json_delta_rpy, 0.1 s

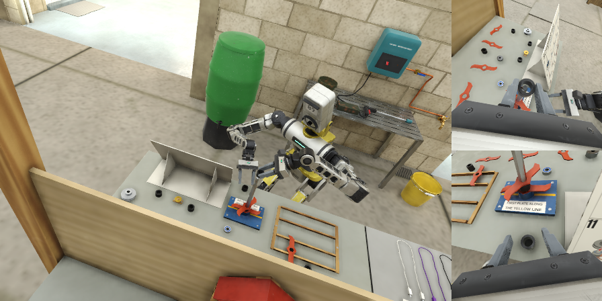R 442 -42 58, 43 59 -68, 81 -59 0, 60. L 544 85 315, 51 -53 -68, -72 -70 0, 33. Base. Camera 1323 533 1169, -56 -50 -66, -76 63 18

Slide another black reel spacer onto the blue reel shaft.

{"left": {"position": {"x": 0.4, "y": -1.1, "z": -15.3}, "grip": 0.21}}
